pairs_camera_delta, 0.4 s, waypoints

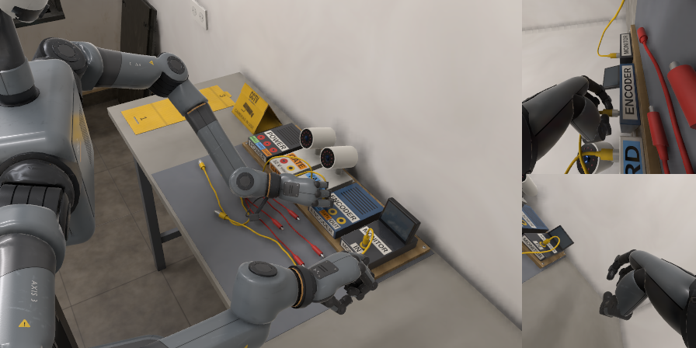R 170 209 858, 57 61 55, 68 -72 10, 12, tips 17 26 108, 26 66 109, 6 44 75, -13 40 67. L 169 57 1259, 74 3 67, -66 -13 74, 0, tips 10 -37 106, 25 -56 111, 6 -45 64, -14 -43 56. Base. Camera 927, 1 -76 -65

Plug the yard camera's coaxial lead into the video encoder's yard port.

R: position x=+1 y=-1 z=+1 rotation rx=-0.1 ry=+0.0 rz=+0.1 grip=+1 thumb thumb_x=+0 thumb_y=-1 thumb_z=+0 index index_x=+0 index_y=+0 index_z=+0 middle middle_x=+0 middle_y=-1 middle_z=+0 ring ring_x=+0 ring_y=+0 ring_z=+0 | L: position x=-4 y=+8 z=+15 rotation rx=+0.4 ry=-0.7 rz=+0.9 thumb thumb_x=+11 thumb_y=-21 thumb_z=-14 index index_x=-2 index_y=+27 index_z=-21 middle middle_x=+0 middle_y=+0 middle_z=+0 ring ring_x=+0 ring_y=+1 ring_z=+1 | base forward=+0 left=+0 turn_left=+0.0
